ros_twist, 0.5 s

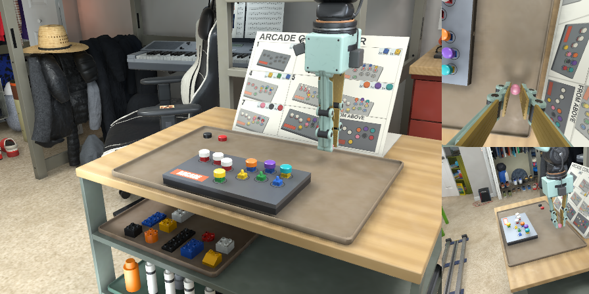R 950 40 63, 1 0 -100, 100 -1 1, 23. Camera 35 -286 418, 77 53 -36, 55 -83 -4

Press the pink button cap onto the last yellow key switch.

twist: {linear: {x: -0.181, y: 0.086, z: 0.053}, angular: {x: 0.00, y: 0.00, z: 0.00}}
gripper: {position: 0.000}
